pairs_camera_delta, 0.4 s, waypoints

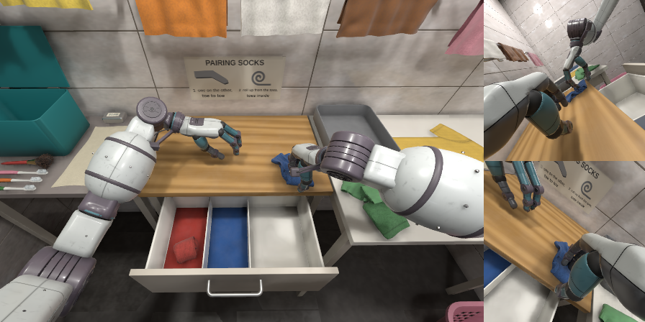R 174 53 672, 0 66 75, -11 -75 66, 48, tips 21 24 153, 30 93 155, 6 93 155. L -47 -29 714, 50 58 64, -86 34 37, 36, tips 21 -30 153, 30 -86 154, 6 -86 154. Base. Head 0 48. Camera 1409, 0 -67 -74

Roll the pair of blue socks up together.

R: position x=+0 y=+26 z=-13 rotation rx=+6.9 ry=+0.3 rz=+1.4 grip=+5 thumb thumb_x=+0 thumb_y=-2 thumb_z=+0 index index_x=+0 index_y=+1 index_z=+0 middle middle_x=+1 middle_y=+2 middle_z=-1 | L: position x=+0 y=+0 z=+0 grip=+1 thumb thumb_x=+0 thumb_y=+0 thumb_z=+0 index index_x=+0 index_y=+0 index_z=+0 middle middle_x=+0 middle_y=+0 middle_z=+0 | base forward=+0 left=+0 turn_left=+0.0 | head pan=+0.0 tilt=-0.1
